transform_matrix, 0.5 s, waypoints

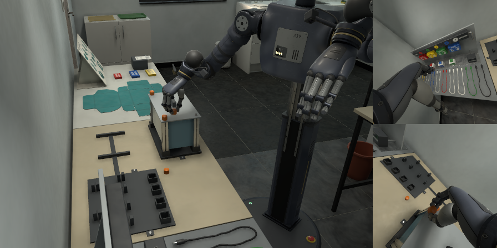R 445 -299 1038, 1 0 -100, 97 -24 1, 15, tips 15 30 124, 23 61 126, 7 60 125, -10 42 56, -22 42 51. L 599 330 1324, 0 0 -100, -100 0 0, 96, tips 15 12 123, 21 -106 124, 4 -106 125, -13 -107 122, -28 -104 102. Base. Camera 1279 595 1638, -63 -62 -48, -70 71 1
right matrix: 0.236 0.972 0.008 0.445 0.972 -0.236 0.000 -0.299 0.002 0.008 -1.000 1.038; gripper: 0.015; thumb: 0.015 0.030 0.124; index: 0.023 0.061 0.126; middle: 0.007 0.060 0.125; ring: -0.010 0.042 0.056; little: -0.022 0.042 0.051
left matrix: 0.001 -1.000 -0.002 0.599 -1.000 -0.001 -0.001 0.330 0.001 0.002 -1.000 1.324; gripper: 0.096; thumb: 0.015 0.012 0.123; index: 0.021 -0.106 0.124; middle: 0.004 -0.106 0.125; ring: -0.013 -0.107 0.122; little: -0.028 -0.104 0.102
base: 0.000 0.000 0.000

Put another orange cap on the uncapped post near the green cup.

right matrix: -0.082 0.997 0.000 0.305 0.997 0.082 -0.001 -0.423 -0.001 0.000 -1.000 1.066; gripper: 0.000; thumb: 0.017 0.044 0.120; index: 0.023 0.053 0.123; middle: 0.006 0.055 0.123; little: -0.021 0.041 0.051
left matrix: 0.001 -1.000 -0.001 0.599 -1.000 -0.001 0.000 0.330 0.000 0.001 -1.000 1.325
